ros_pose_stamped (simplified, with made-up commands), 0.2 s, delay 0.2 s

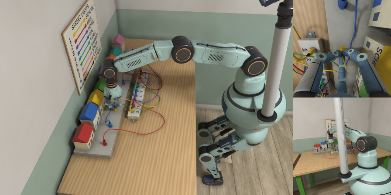R 648 168 829, 1 0 -100, 87 -50 1, 5, tips 0 -10 146, 9 5 147, -10 5 147. Base. Camera 331 1077 1790, 11 -71 -69, -99 -13 -2
pose: {position: {x: 0.6479, y: 0.1679, z: 0.8287}, orientation: {x: 0.865, y: 0.502, z: 0.005, w: 0.001}}
gripper: {position: 0.0047}
thumb: {thumb_x: 0.0000, thumb_y: -0.0097, thumb_z: 0.1461}
index: {index_x: 0.0089, index_y: 0.0052, index_z: 0.1470}
middle: {middle_x: -0.0097, middle_y: 0.0053, middle_z: 0.1468}
base: {forward: 0.0000, left: 0.0000, turn_left: 0.000}

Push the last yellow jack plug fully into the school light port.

pose: {position: {x: 0.6505, y: 0.1679, z: 0.8201}, orientation: {x: 0.865, y: 0.502, z: 0.004, w: 0.000}}
gripper: {position: 0.0000}
thumb: {thumb_x: 0.0000, thumb_y: -0.0022, thumb_z: 0.1430}
index: {index_x: -0.0017, index_y: -0.0006, index_z: 0.1412}
middle: {middle_x: -0.0019, middle_y: 0.0006, middle_z: 0.1420}
base: {forward: -0.0001, left: 0.0000, turn_left: 0.000}
